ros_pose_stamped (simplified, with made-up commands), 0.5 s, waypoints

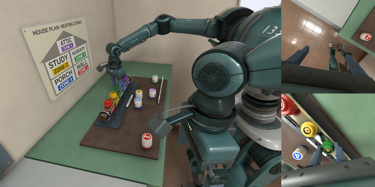R 568 -279 104, 0 0 -100, 70 -71 0, 36. L 370 270 236, 0 0 -100, 0 -100 0, 110. Base. Camera 488 437 520, -6 -84 -54, -100 7 0
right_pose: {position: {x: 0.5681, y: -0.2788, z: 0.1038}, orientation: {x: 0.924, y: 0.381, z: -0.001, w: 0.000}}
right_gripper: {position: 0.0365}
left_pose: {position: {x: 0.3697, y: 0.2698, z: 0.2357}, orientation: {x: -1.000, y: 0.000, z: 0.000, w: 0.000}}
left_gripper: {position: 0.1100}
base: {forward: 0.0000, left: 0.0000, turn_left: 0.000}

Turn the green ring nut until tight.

right_pose: {position: {x: 0.5679, y: -0.2787, z: 0.1039}, orientation: {x: 0.933, y: 0.359, z: -0.001, w: 0.000}}
right_gripper: {position: 0.0518}
left_pose: {position: {x: 0.3696, y: 0.2700, z: 0.2358}, orientation: {x: -1.000, y: 0.000, z: 0.000, w: 0.000}}
